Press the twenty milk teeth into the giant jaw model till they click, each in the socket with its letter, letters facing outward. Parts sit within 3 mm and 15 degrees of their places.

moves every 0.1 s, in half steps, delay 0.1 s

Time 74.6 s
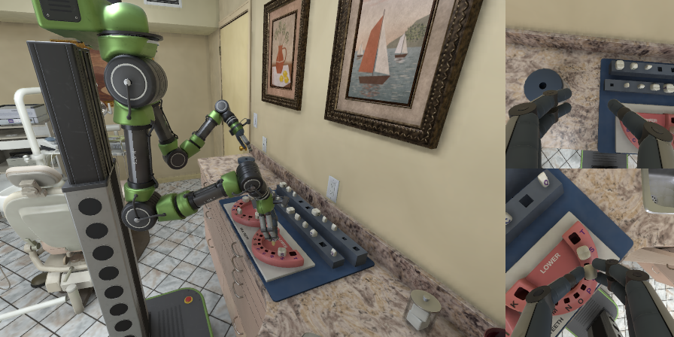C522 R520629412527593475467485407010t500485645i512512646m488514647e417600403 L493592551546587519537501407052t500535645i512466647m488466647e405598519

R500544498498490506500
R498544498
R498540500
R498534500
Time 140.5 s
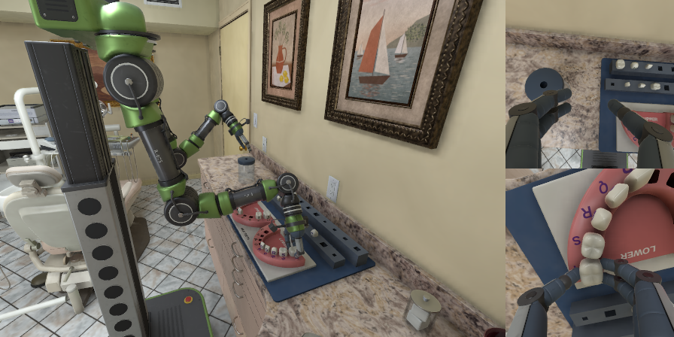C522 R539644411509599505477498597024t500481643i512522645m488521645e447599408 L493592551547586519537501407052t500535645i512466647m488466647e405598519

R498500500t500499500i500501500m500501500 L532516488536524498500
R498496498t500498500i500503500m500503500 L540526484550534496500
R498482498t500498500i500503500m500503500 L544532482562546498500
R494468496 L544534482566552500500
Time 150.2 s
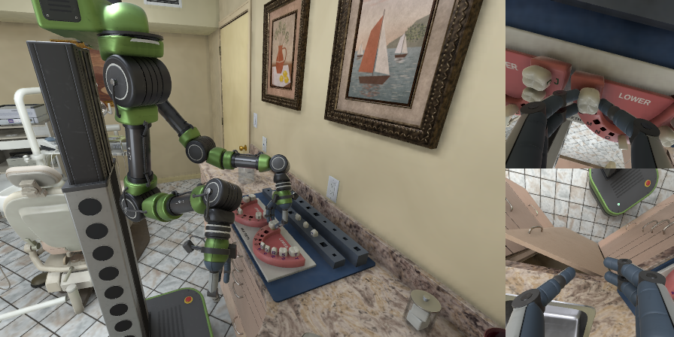C522 R481626357500600500511500599041t500471646i512528646m488528647e411599413 L524641447477597501550512414024t500519644i512478646m488478646e445577487

L496526502
L496532502
L496536502t500477489i500521492
L496538504
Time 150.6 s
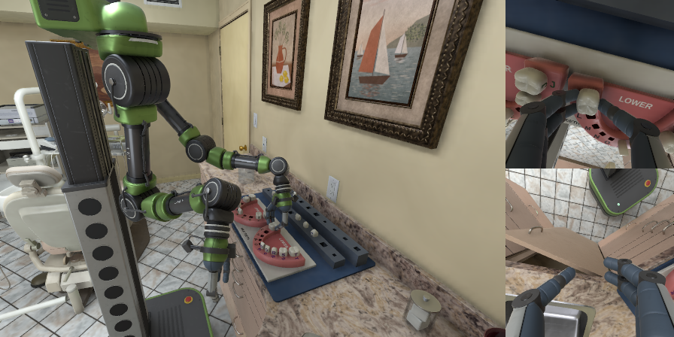C522 R481626357501600500511500599041t500471646i512528646m488528647e411599413 L524643447478598500551511414024t500518643i512477646m488477646e446575487

L496538504
R504500500500500502500
hold
hold
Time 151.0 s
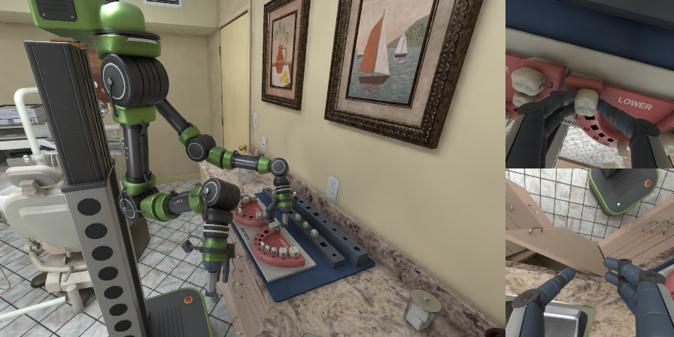C522 R481626357500600500511500599041t500471646i512528646m488528647e412599413 L524643446478598501551512414024t500516642i512476645m488475646e447575487

R504500502
L494532506t500485495i500518496m500518495
L494520506t500495498i500506499m500507499
L494506506t500501500i500499500m500500501
L494500506t500502500i500498500m500498500
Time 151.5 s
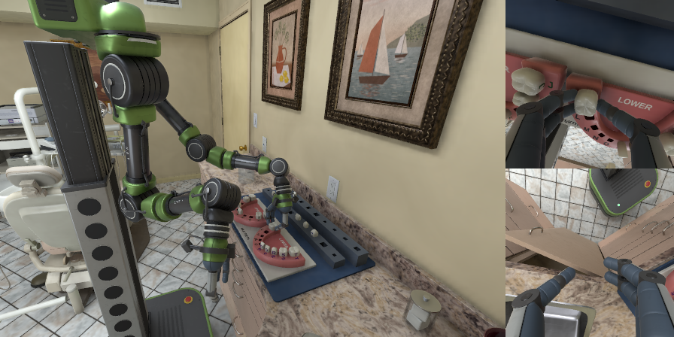C522 R481626357500600500511500599041t500471646i512528646m488528647e412599413 L524643446478598501551512415025t500516642i512475645m488475646e447575487

L494496506t500503500i500497500m500497500
L494484506500500500500m500497500
L496470506500502498500
L502460508502512494500t500501500i500501500m500499500
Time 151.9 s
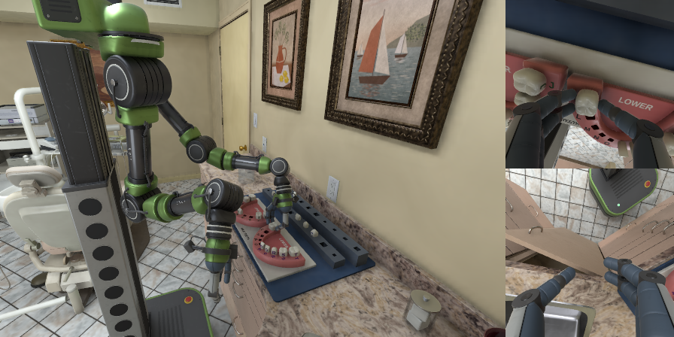C522 R482627357499600500511500599041t500471646i512528646m488528647e412599413 L524643447477597501550512414031t500520642i512472645m488472646e445577487

L510456512504526490500m500501500
L524462520508546482500t500504501m500501500
L534470528510562476500t500506502i500500501
L540478532510574472500t500506503i500499501
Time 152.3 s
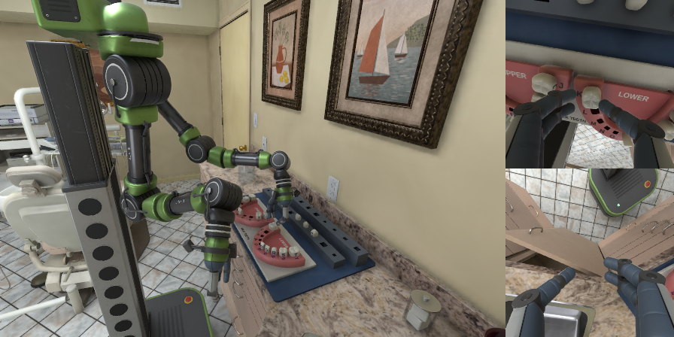C522 R481626357500600500511500599041t500471646i512528646m488528647e412599413 L527636449485599507536512407034t500523643i512473645m488472646e446576487

L542482536506578470500t500505502
L540488536504580468500
L540492538500582468500i500499500
L540494538498582468500
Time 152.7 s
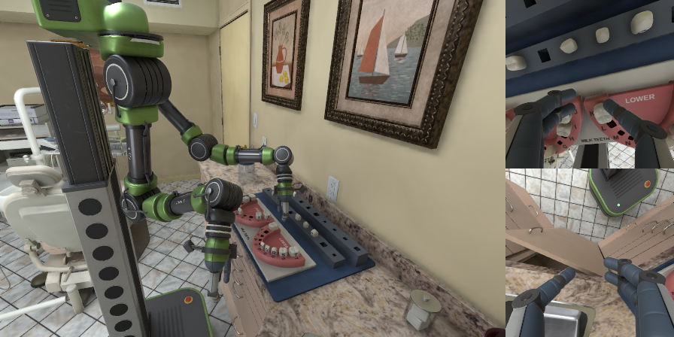C522 R481626357500600500511500599041t500471646i512528646m488528647e412599413 L534633455504599513499513401039t500528645i512472646m488472646e448575488

L542496540496582468500
L544498540494580468500
L544500540490580468500
L542502540488576468500
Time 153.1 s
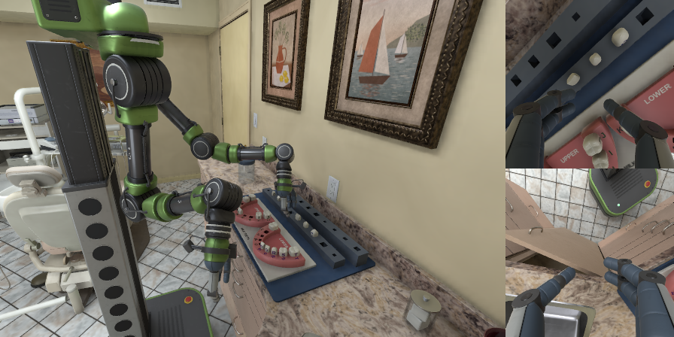C522 R481626357500600500511500599041t500471646i512528646m488528647e412599413 L543633462529596502452516414040t500529645i512471646m488472646e450574494

L538502538486572470500m500499500
L528504530488556476500
L520504520490540484500
L510502510494522490500
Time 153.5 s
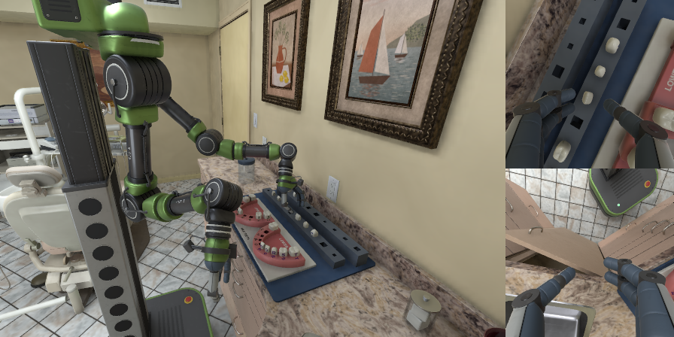C522 R481626357500600500511500599041t500471646i512528646m488528647e412599413 L549633467541589481425521437041t500529645i512471646m488471646e454570499

hold
hold
hold
hold
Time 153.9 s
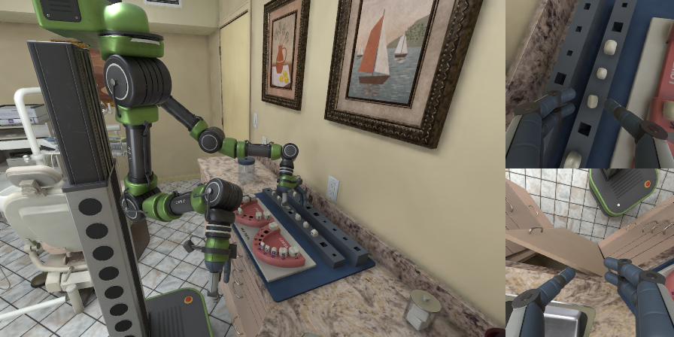C522 R481626357500600500511500599041t500471646i512528646m488528647e412599413 L550634468542588477422522441041t500529645i512471646m488471646e455569499

L496510502502498500500t500496500i500505500m500505500
L496524502502496500500
L496538500502494502500t500496500m500505500
L498546500t500496500i500504500m500505500
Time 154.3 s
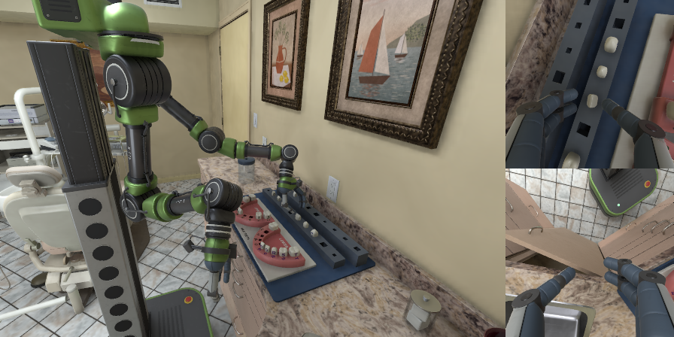C522 R481626357500600500511500599041t500471646i512528646m488528647e412599413 L550636468542588478423522441034t500526645i512475646m488475646e455569499

L498544500t500496500i500504500m500505500
L496538502t500496500i500504500m500505500
L496524502t500496500i500504500m500505500
Lt500496500i500504500m500505500
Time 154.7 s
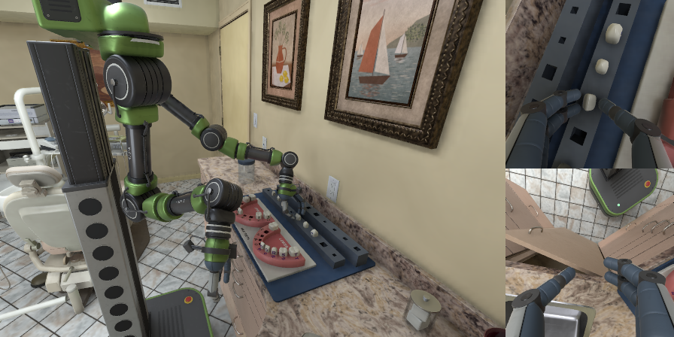C522 R481626357500600500511500599041t500471646i512528646m488528647e412599413 L550644468542588479423522440024t500521645i512479646m488481646e457566499

Lt500496500i500504500m500505500
Lt500496500i500504500m500505500
Lt500496500i500504500m500502500
Lt500496501i500504501m500499500
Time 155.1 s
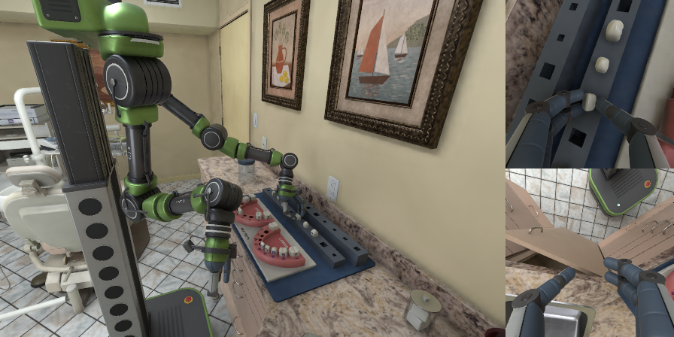C522 R481626357500600500511500599041t500471646i512528646m488528647e412599413 L550644468542588479423522439015t500516645i512484646m488485647e458566499

Lt500501500i500504500
Lt500497499i500502499m500504499
Lt500490495i500508496m500510496
L496496500t500487494i500510495m500512495
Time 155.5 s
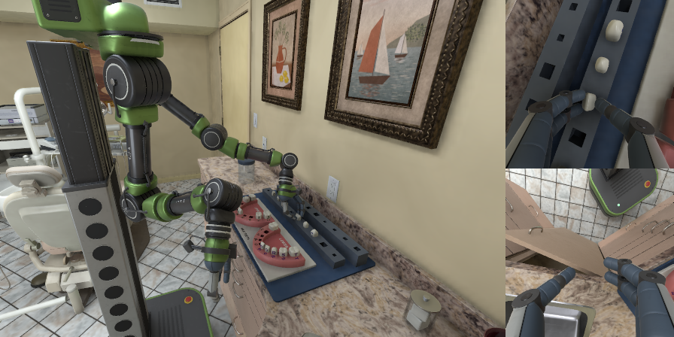C522 R481626357500600500511500599041t500471646i512528646m488528647e412599413 L550644468542588479423522439013t500515645i512486647m488485647e458566499

L496482500m500511496
L496466500500502498500t500488495
L490450502496510494500
L482442506492522490500t500488495i500510496m500511496
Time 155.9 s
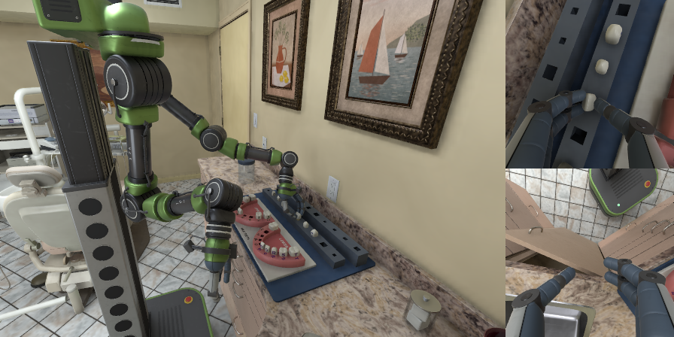C522 R481626357500600500511500599041t500471646i512528646m488528647e412599413 L550642468542588478423522440011t500514644i512486646m488486646e457567499

L468448512486544482500m500512496
L458458516484564474500t500486494i500512496m500513496
L448470518484578466500t500484493i500513495m500514495
L444478518486582462500m500515494
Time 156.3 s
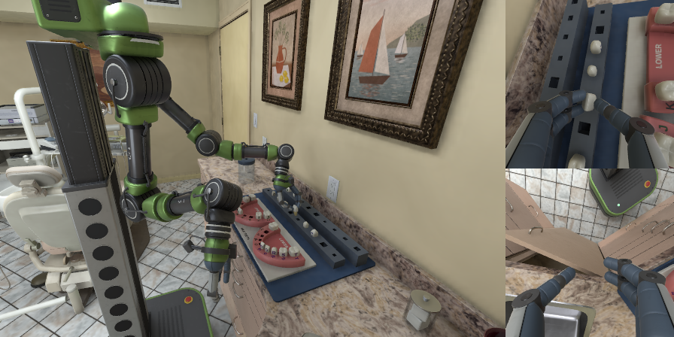C522 R481626357500600500511500599041t500471646i512528646m488528647e412599413 L544633469543579457411530465010t500514644i512487646m488486647e450575503

L444484518488584460500
L444486514492584458500
L444486514498584456500
L442488514504584456500
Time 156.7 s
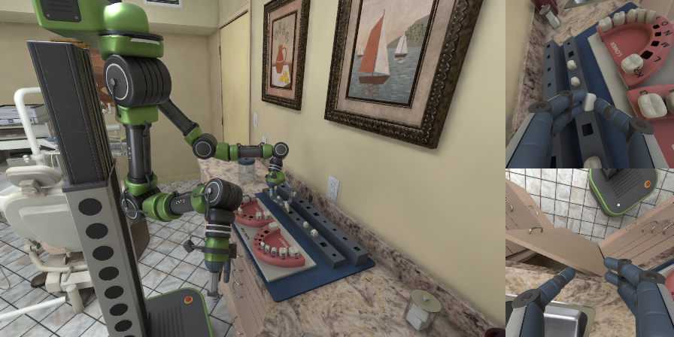C522 R481626357500600500511500599041t500471646i512528646m488528647e412599413 L536630471536568436412548501010t500514644i512487646m488486646e446579506

L442488514510584456500
L440490514516584456500
L442490512520582456500
L440490512524582458500
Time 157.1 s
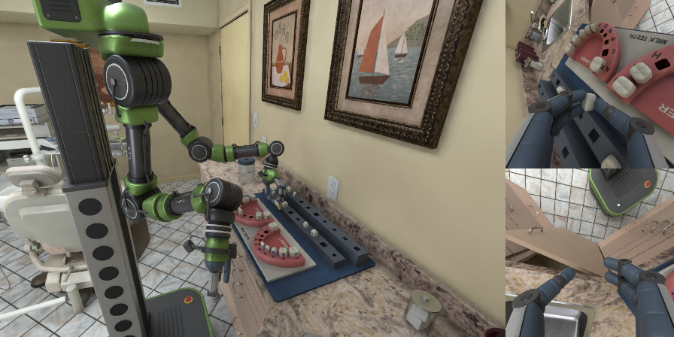C522 R481626357500600500511500599041t500471646i512528646m488528647e412599413 L527629473520565427438566543010t500514644i512487646m488486646e441583506

L440490512528582462500
L440490510534582466500
L440492510538582470500
L442490508540582474500
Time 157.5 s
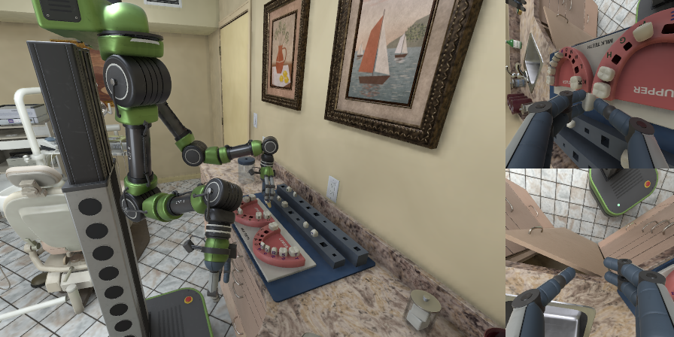C522 R481626357500600500511500599041t500471646i512528646m488528647e412599413 L515627476499577436487563576010t500514644i512487646m488486646e433588503

L442492510542582478500
L442492508544582482500
L442494508546582488500
L442496506546582494500
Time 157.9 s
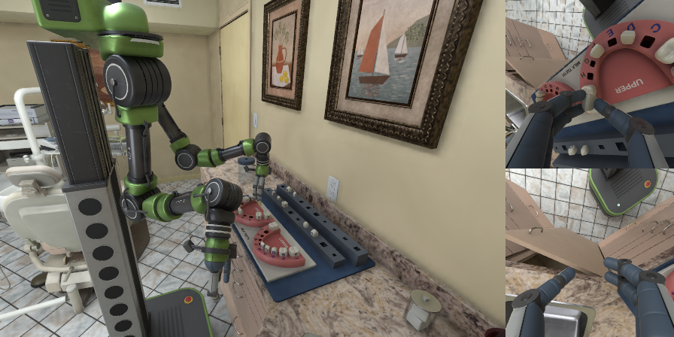C522 R481626357500600500511500599041t500471646i512528646m488528647e412599413 L507627477485590458528544585010t500514644i512487646m488486646e428590500

L442496506546582500500
L442498506544584504500
L444498506542584508500
L444500508540584514500
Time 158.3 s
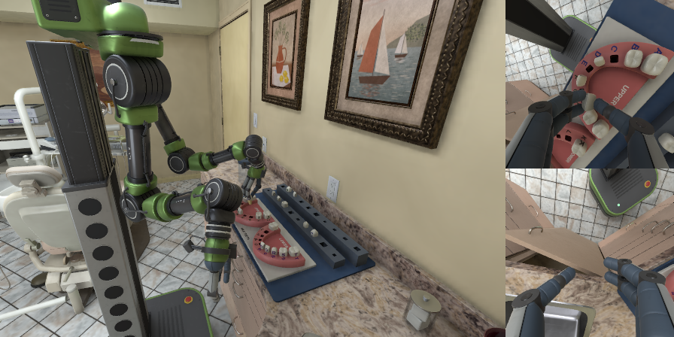C522 R481626357500600500511500599041t500471646i512528646m488528647e412599413 L497626479474596493567523571010t500514644i512487646m488486646e422593495

L446502508538582518500
L448504508534578520500
L458504506526562518500
L470504504516544514500
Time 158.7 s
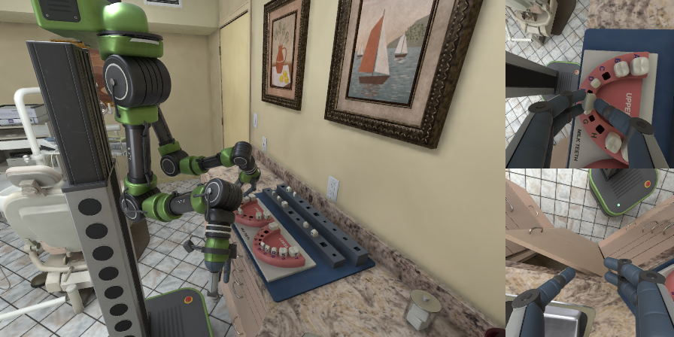C522 R481626357500600500511500599041t500471646i512528646m488528647e412599413 L488627481469591528591519538010t500514644i512487646m488486646e414595493

L482502502508524508500
hold
hold
hold
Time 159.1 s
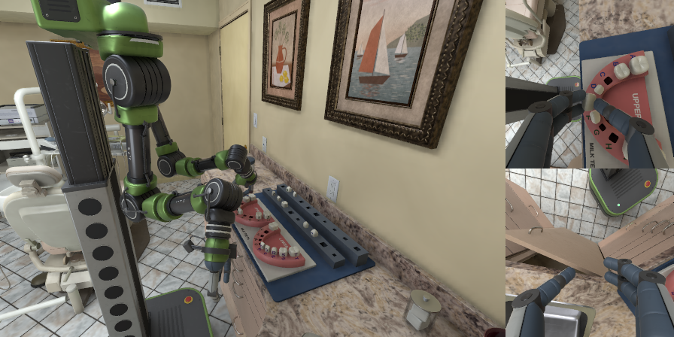C522 R481626357500600500511500599041t500471646i512528646m488528647e412599413 L486627481470588537594522525010t500514644i512487646m488486646e411596493

L498510500498502502500
L498524500498506502500
L498538498496508504500
L498546498496510504500
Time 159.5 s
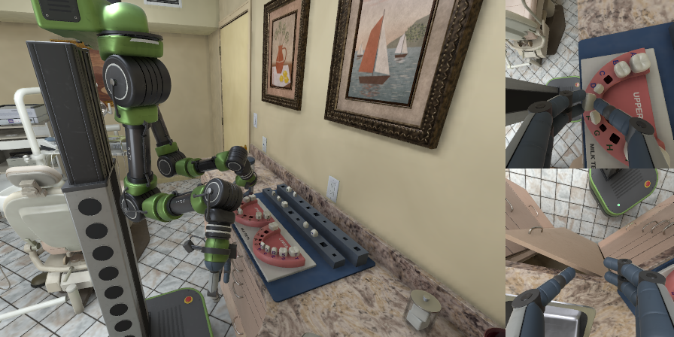C522 R481626357500600500511500599041t500471646i512528646m488528647e412599413 L486630481470588537595523523010t500514644i512487646m488486646e411596493

L498546498
L498544500
L498538500
L496534500498500500500
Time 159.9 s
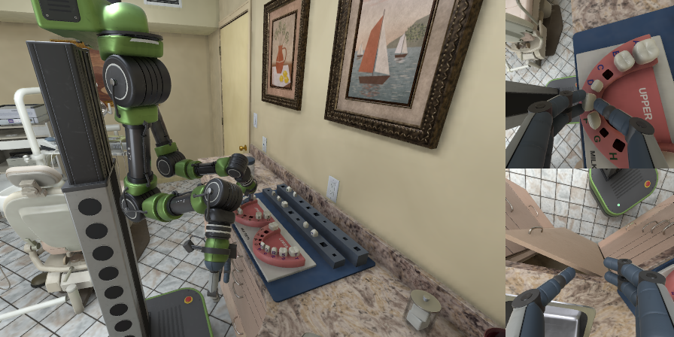C522 R481626357500600500511500599041t500471646i512528646m488528647e412599413 L486638481469588537595525519010t500514644i512487646m488486646e409597494

L496530502
L498528502
L498524502
L498520500
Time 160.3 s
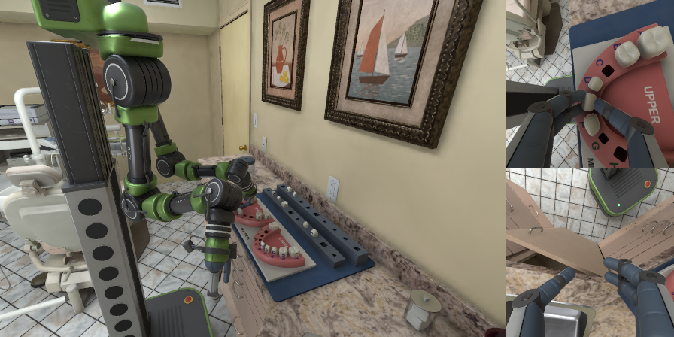C522 R481626357500600500511500599041t500471646i512528646m488528647e412599413 L486642481469588536595525519010t500513644i512486646m488486646e409597494

L496520502t500486494i500515494
Lt500485493i500514495
hold
L496518502
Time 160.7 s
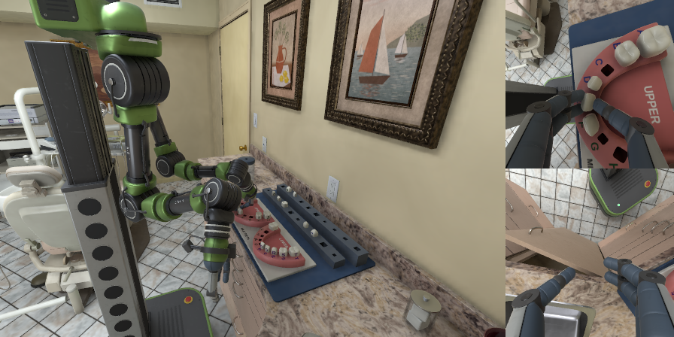C522 R481626357500600500511500599041t500471646i512528646m488528647e412599413 L486643480469588536595525519010t500512643i512485646m488485646e409597494

hold
hold
L494524502t500481491i500519493m500520492
L494530502t500480490i500520492m500521491
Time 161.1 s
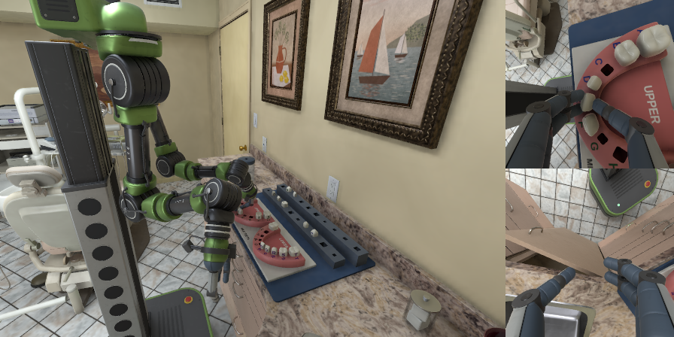C522 R481626357500600500511500599041t500471646i512528646m488528647e412599413 L486643480469588536595525519010t500511643i512485646m488485646e409597494

hold
Li500521492
L494528502
hold
hold
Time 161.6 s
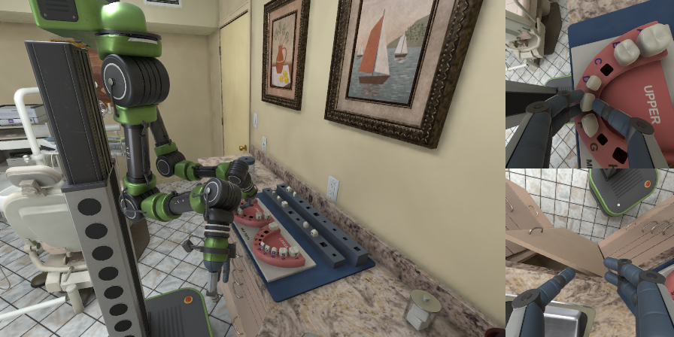C522 R481626357500600500511500599041t500471646i512528646m488528647e412599413 L486643480469588536595525519009t500511642i512484646m488484646e410597494

L494516502t500485493i500516494m500517494
L494506502t500495498i500506498m500506498
L494500502t500501500i500499500m500499500
L494496502t500502500i500498500m500498500
L494482502t500503500i500497500m500497500
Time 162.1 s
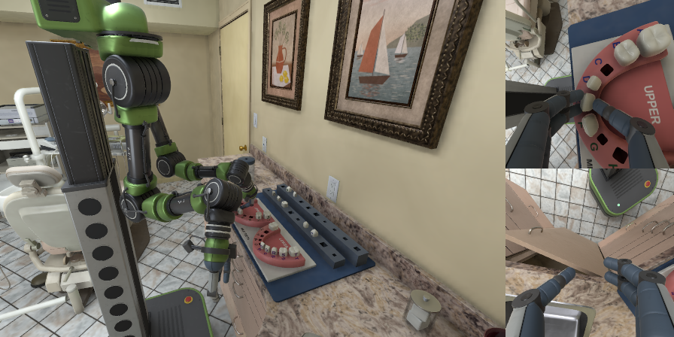C522 R481626357500600500511500599041t500471646i512528646m488528647e412599413 L486643480469588536595526519012t500512643i512483646m488483646e409597494

L496466502t500503500i500496500m500496500
L514450512496498496500t500512501i500491500m500491500
L536442524492496492500t500513502i500492501
L570450544484494488500t500510502
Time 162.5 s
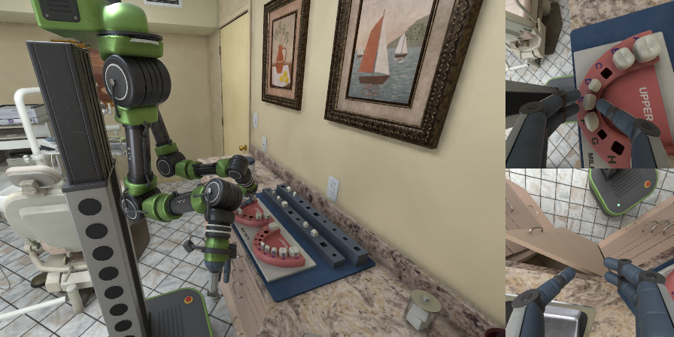C522 R481626357500600500511500599041t500471646i512528646m488528647e412599413 L487638481470589535595525519027t500521643i512477646m488477646e409597494

L596462558478492484500
L614476570474490482500
L620486574474490480500t500501501
L620494576474488480500
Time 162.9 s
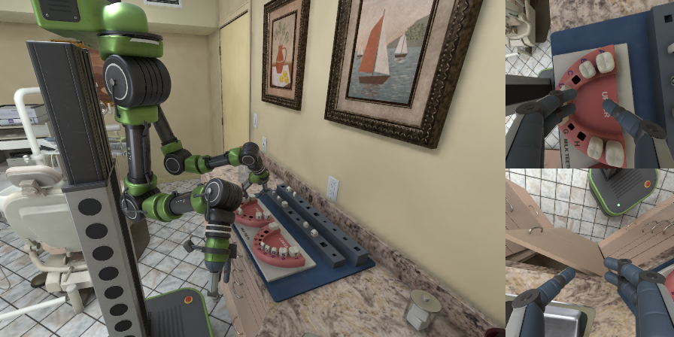C522 R481626357500600500511500599041t500471646i512528646m488528647e412599413 L503632491476594522596519521037t500527645i512473647m488473646e417595496

L620500576474490478500
L616506574474490478500
L610510570476490478500
L588512556480492482500
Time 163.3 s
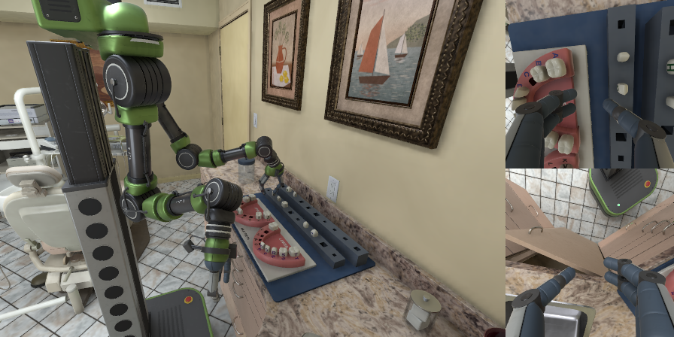C522 R481626357500600500511500599041t500471646i512528646m488528647e412599413 L526632504488599505596511525038t500528646i512473647m488473646e431589503

L562512538486494486500
L532508520
hold
hold
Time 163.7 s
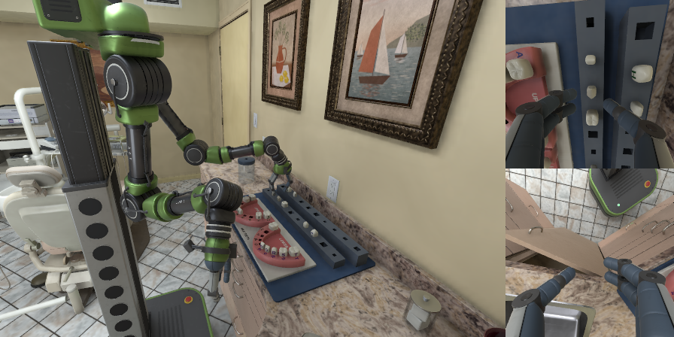C522 R481626357500600500511500599041t500471646i512528646m488528647e412599413 L535634509493600498596507527038t500528646i512473647m488473646e435586506

hold
hold
hold
L498510502500496500500t500495500i500505500m500504500
L498522502500492500500
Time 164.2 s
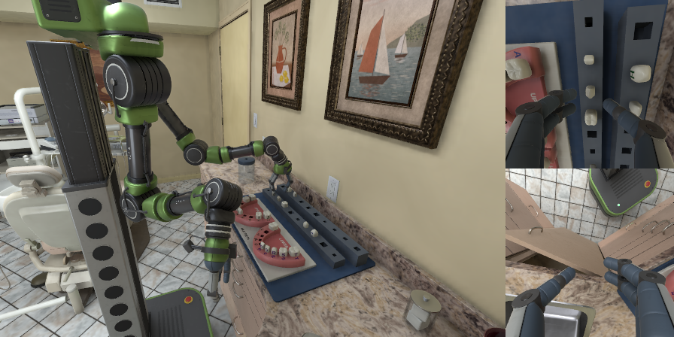C522 R481626357500600500511500599041t500471646i512528646m488528647e412599413 L535634509494600498596507527038t500528646i512473647m488473646e435586506

L498538500500490500500t500494500i500505500m500504501
L498546500500490500500t500494500i500505500m500504501
L498546500t500494500i500505500m500505500
L498540500t500494500i500505500m500506500
